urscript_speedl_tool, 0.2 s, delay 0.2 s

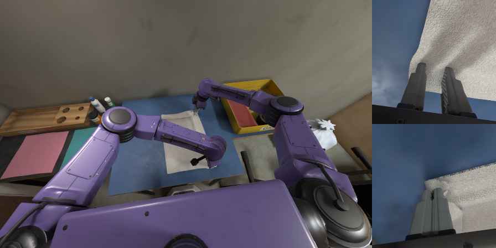R 63 635 506, -21 98 6, 12 9 -99, 4. L 123 656 180, 7 100 3, -22 -1 98, 24. Base. Head -8 58. Camera 672, 0 85 53, 100 0 0

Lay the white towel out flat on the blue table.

speedl(in_tool([0.002, 0.000, 0.001, 0.01, -0.02, -0.01]), a=5) # right
rq_move(136) # right
speedl(in_tool([-0.001, 0.003, -0.029, 0.00, 0.00, 0.00]), a=5) # left
rq_move(189) # left
set_base([0.000, 0.000, 0.00])
set_head([0.00, 0.00])
